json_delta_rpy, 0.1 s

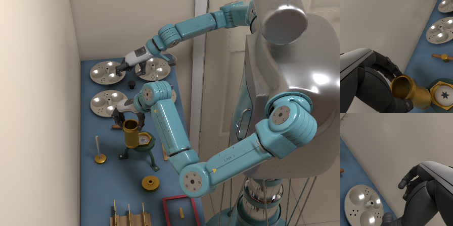R 508 -300 152, 34 -4 -94, 88 35 31, 35, tips 16 12 111, 15 81 112, 6 43 74. L 480 -7 200, 1 1 -100, -91 40 0, 45, tips 15 -16 124, 24 -76 126, 6 -75 126. Base. Camera 344 1092 1386, 0 -70 -72, -100 0 0

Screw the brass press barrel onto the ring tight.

{"left": {"position": {"x": -7.2, "y": -8.0, "z": -2.3}, "rotation": {"roll": 0.0, "pitch": -0.1, "yaw": 1.4}, "grip": 0.32}}
